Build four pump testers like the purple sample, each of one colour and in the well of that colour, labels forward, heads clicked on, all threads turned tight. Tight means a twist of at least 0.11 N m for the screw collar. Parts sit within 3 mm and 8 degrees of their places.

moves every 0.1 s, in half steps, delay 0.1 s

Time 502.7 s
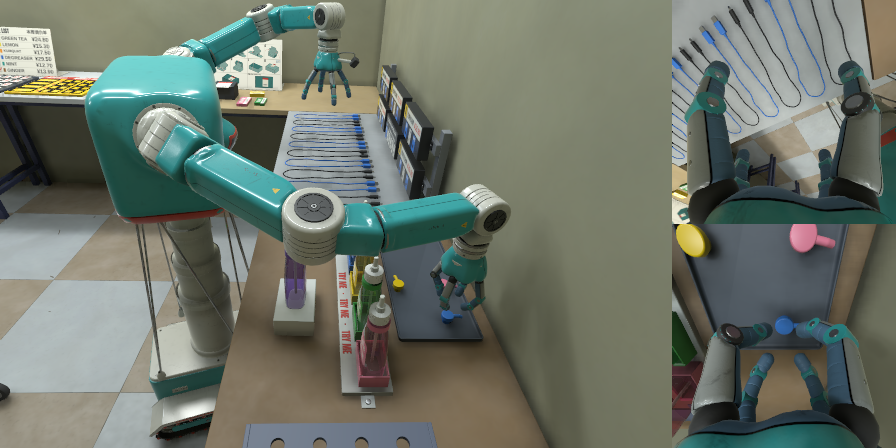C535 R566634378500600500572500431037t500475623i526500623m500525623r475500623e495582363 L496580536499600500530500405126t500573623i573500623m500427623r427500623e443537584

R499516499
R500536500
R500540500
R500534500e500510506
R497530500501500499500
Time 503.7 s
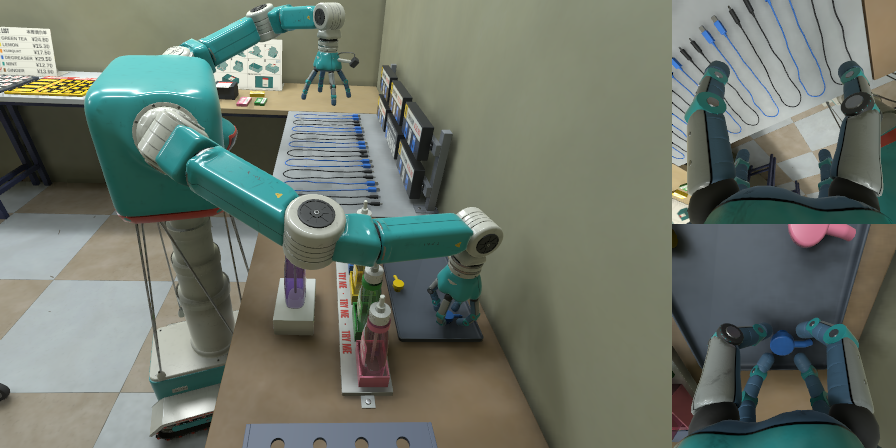C535 R566645378501600501572500431037t500475623i526500623m500525623r475500623e495587365 L496580537499600500530500405126t500573623i573500623m500427623r427500623e443537584

Rt500505500i496500500m500497500r504500500
Rt500506500i495500500m500496500
Rt500506499i495500500r505500500
Rt500506500i495500500m500496500r505500500
Rt500505500i495500500m500496500r505500500
Rt500505500i495500500m500496500r505500500
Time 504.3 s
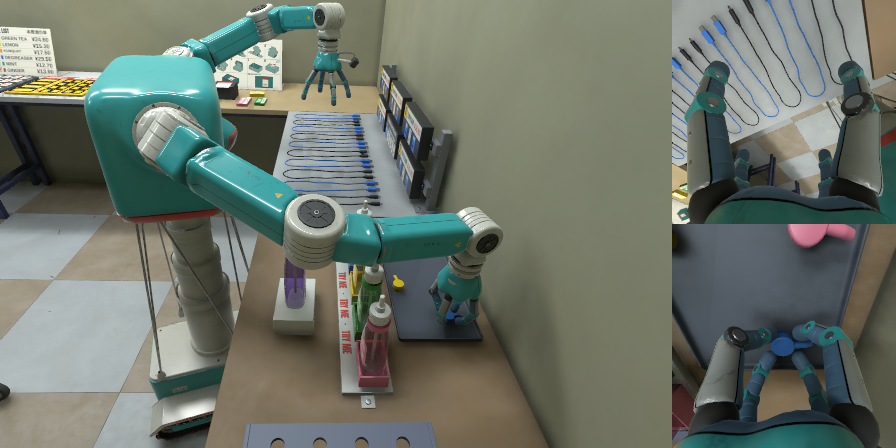C535 R566645378501600501572500431025t500483623i520500623m500521623r480500623e495587365 L496580537499600500530500405126t500573623i573500623m500427623r427500623e443537584

Rt500505500i495500500m500496500r505500500
Rt500500499i495500500m500501500r500500499
Rt500511493i484500491m500484492r516500491
Rt500522485i470500479m500469480r531500479
R497500503500498503500t500523485i469500476m500467478r532500477
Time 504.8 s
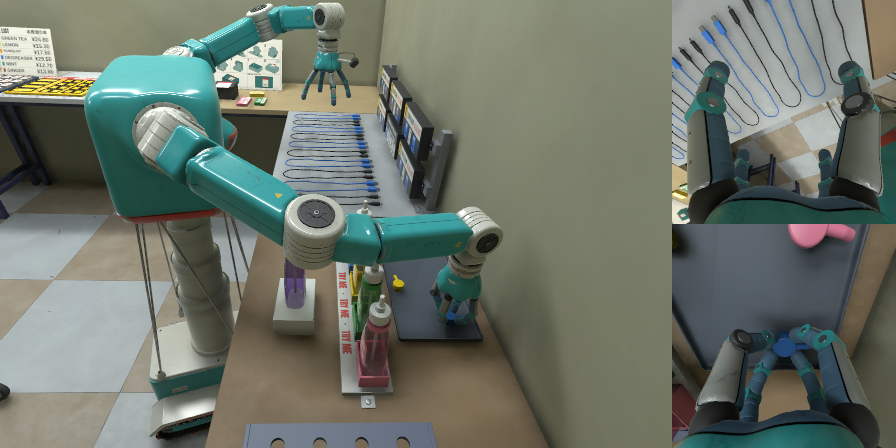C535 R566645378501600501572500431019t500486622i515500623m500519623r483500622e495587365 L496580537499600500530500405126t500573623i573500623m500427623r427500623e443537584

R494478505499488501500t500520488i472500480m500470481r529500481
R490450509500472500500
R478424517500440500500
R466414528500410500500
R457414533500394500500t500520487i471500479m500468478r531500479
